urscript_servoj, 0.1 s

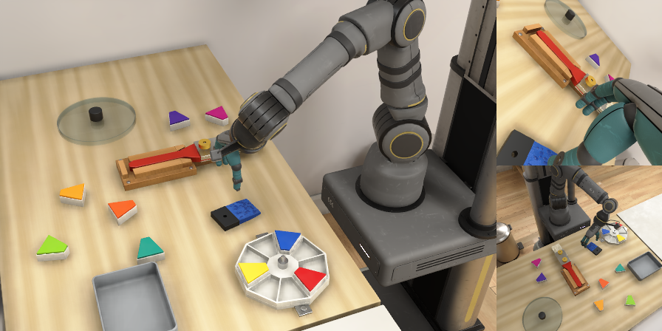R joints 20 7 40 104 -40 83 117, 429 6 87, 4 1 -100, 5 -100 0, 65, tips 13 1 104, 18 78 105, 4 78 105. Torso joints 348. Base. Camera 716 878 843, -27 -73 -63, -94 35 0
servoj([0.3448, 0.1153, 0.6917, 1.8224, -0.6963, 1.4558, 2.0487])
rq_move(50)
set_thumb([0.013, 0.001, 0.104])
set_index([0.018, 0.078, 0.105])
set_middle([0.004, 0.078, 0.105])
set_torso([0.348])
set_base([0.000, 0.000, 0.0000])

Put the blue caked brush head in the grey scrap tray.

servoj([0.2959, 0.1339, 0.7273, 1.8783, -0.7511, 1.3417, 2.0268])
rq_move(49)
set_thumb([0.012, 0.001, 0.104])
set_base([0.000, 0.000, 0.0001])
